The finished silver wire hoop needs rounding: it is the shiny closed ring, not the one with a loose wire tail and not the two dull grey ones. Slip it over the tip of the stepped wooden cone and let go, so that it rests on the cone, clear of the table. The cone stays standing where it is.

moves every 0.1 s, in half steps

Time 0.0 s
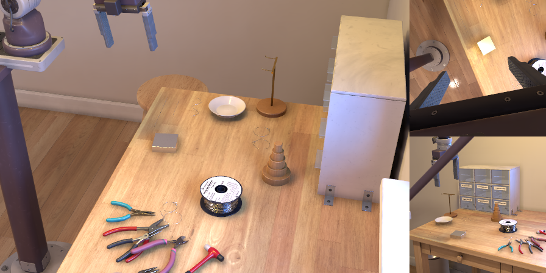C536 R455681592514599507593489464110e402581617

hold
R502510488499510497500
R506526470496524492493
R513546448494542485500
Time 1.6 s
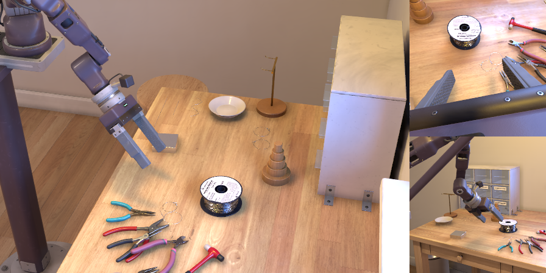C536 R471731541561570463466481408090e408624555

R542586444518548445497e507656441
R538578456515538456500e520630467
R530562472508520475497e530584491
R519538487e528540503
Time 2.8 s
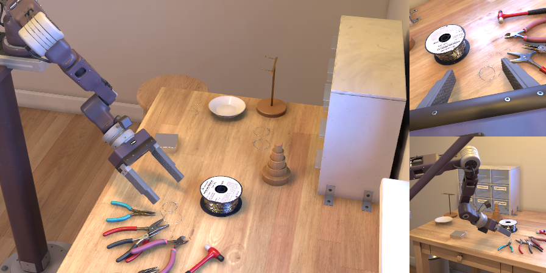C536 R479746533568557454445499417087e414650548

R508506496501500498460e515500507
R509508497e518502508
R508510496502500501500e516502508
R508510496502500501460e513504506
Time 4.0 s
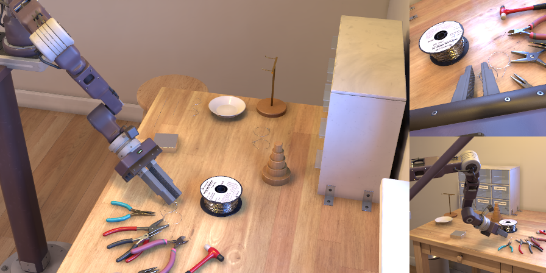C536 R483752531569557455445500417015e419655550

R500508500
R500508500
R500510500
R500500500
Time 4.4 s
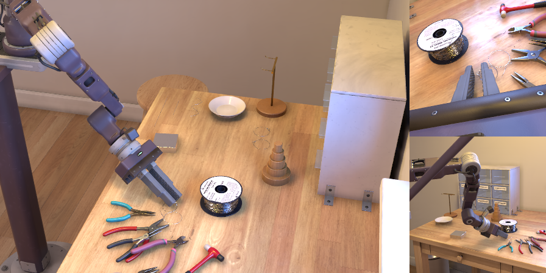C536 R483753531569557455445500417015e419656550

hold
hold
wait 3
R500504500
R500506500500500500485
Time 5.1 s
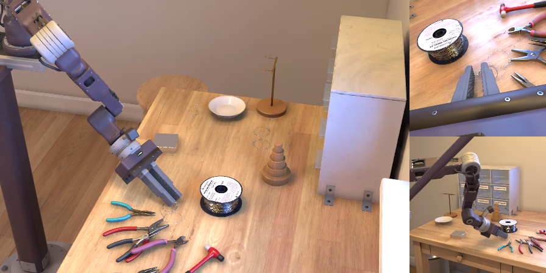C536 R483753531569557455445500417015e419656550

hold
hold
R501506503502498501500
hold
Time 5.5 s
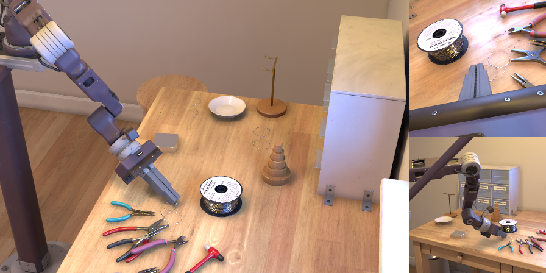C536 R483753531569557455445500416001e418656550

R499498502
R499488502
R500468500
R500456500
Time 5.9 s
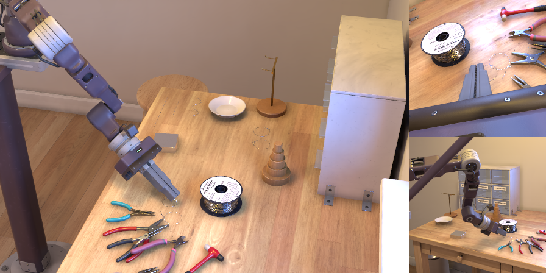C536 R483749531569557456445501416001e418653550

R500466500
hold
hold
hold
R506476502
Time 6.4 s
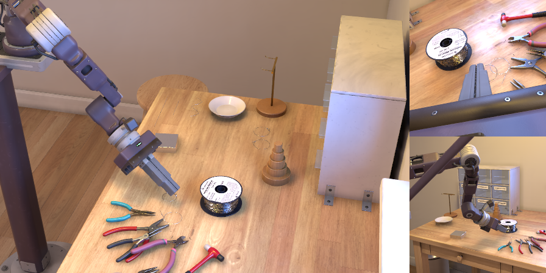C536 R483746531569557456445501416001e417649550

R517450506
R535424516505498497500
R553416524508494494500
R571416532511492493500e518430535
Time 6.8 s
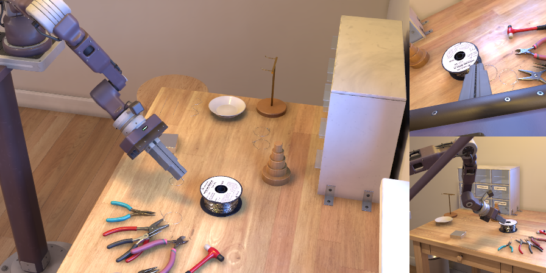C536 R489733534570557458447504416001e418637554

R584426539513490492500e527442539
R595440544513490492500
R601454544513490492500
R604468548513490492500
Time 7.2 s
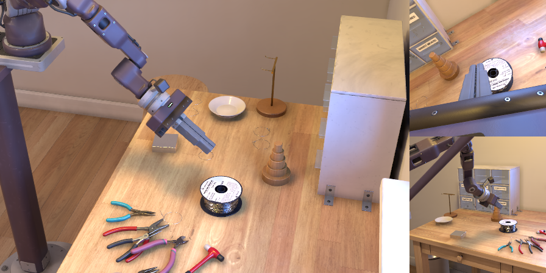C536 R507721542576557468452514413001e425629562

R606478548513490492500
R608488549513490492500
R608498549513490492500
R606508548513490492500
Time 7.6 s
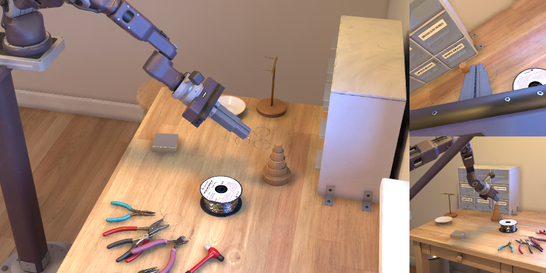C536 R528718552580555478459524412001e436632568

R602512547511492493500
R583514536
R559514526503498499500
R532512513
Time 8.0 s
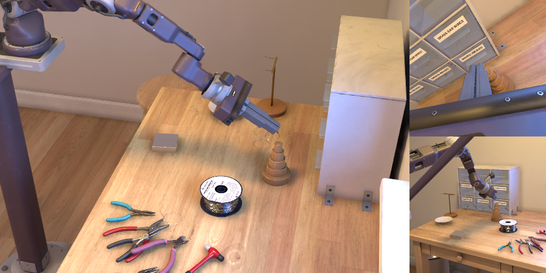C536 R545720559583554484463530412001e446640576

hold
hold
hold
hold
R503506497
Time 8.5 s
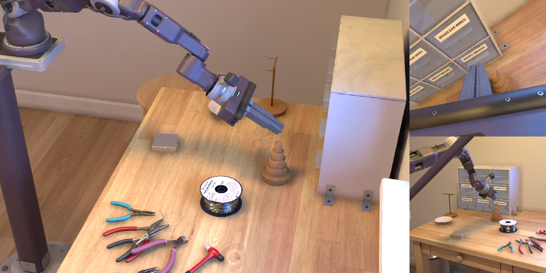C536 R547721560583554484463530412001e447641578

R506514496
R508518494
R506518496
R503514497
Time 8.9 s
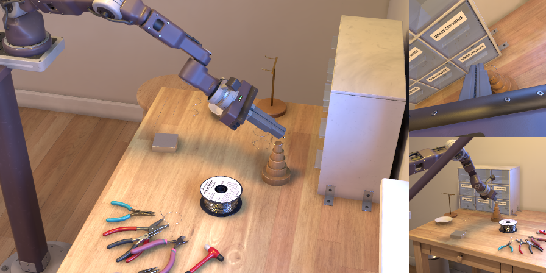C536 R548724559582554484463530412001e449645578

R501508498
hold
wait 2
R500500500500500500510
R500500500500500500509
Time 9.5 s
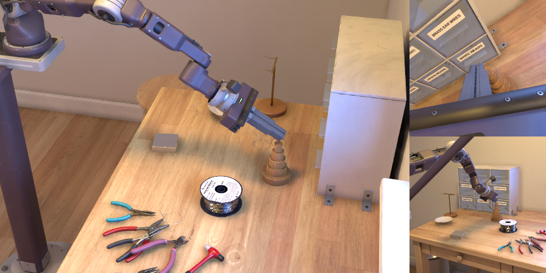C536 R548725559583554484463530412001e449646577

hold
hold
hold
hold
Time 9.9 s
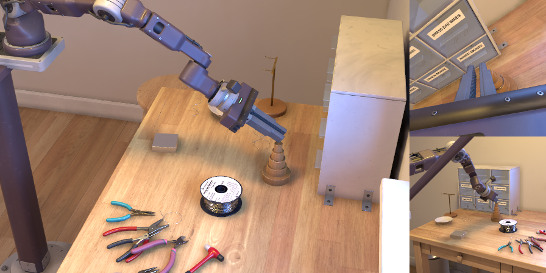C536 R548725559583554484463530412009e449646577

R497496501
R495490503
R488476504500500500513
R480460510
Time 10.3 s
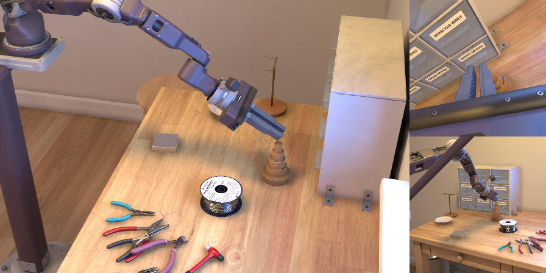C536 R547723559583554484463530412009e448643577

R461450516500500500535e474436496
R441452526e460430487
R432460528e456438481
R439470526
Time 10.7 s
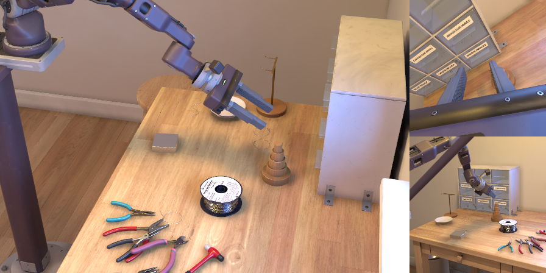C536 R537713564583554484463530412044e441631574

R458480520
R480490510
hold
R500500500
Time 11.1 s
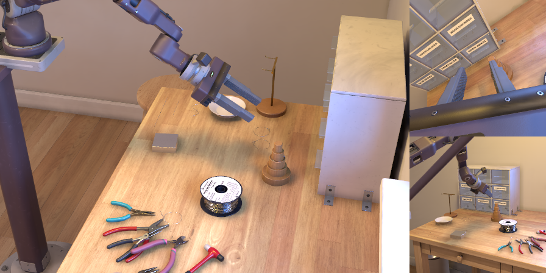C536 R531711566583554484463530412044e437627573

hold
hold
hold
hold
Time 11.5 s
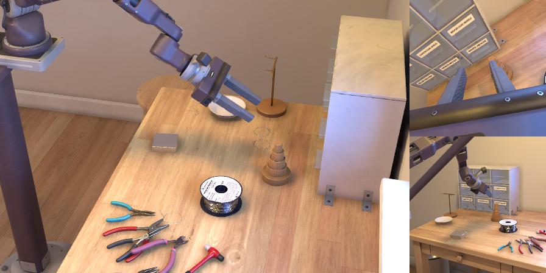C536 R531711566583554484463530412044e437627573

hold
hold
hold
hold
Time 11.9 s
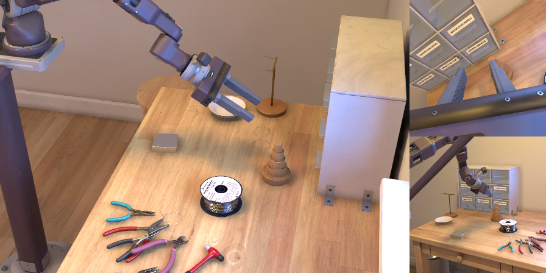C536 R531711566583554484463530412044e437627573

done
